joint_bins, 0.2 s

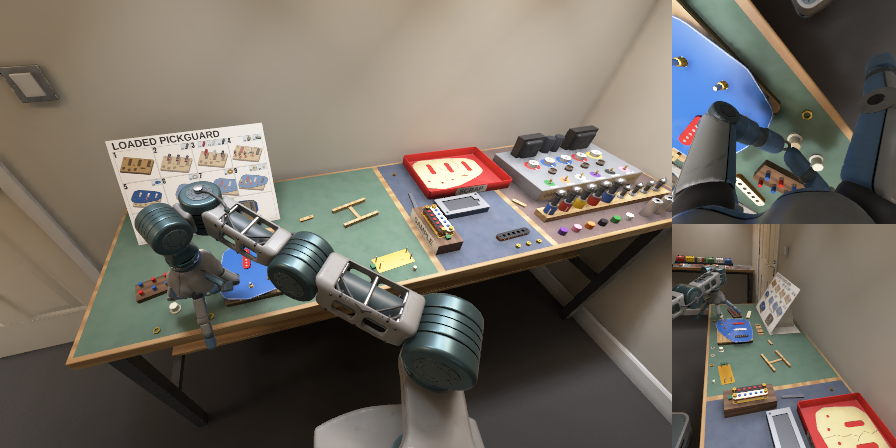R joints 9 -70 71 13 -74 95 30, 422 445 37, 12 2 -99, -26 96 -1, 7, tips 0 -13 127, 122 0 140, 0 13 128, -119 0 142. Torso joints 475. Base. Head -3 44. Camera 22 159 652, 72 -3 -69, -5 -100 0

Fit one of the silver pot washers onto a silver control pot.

148 122 127 128 123 122 80 0 128 128 128 128 128 128 128 128 128 128 128 128 127 128 128 128 128 128
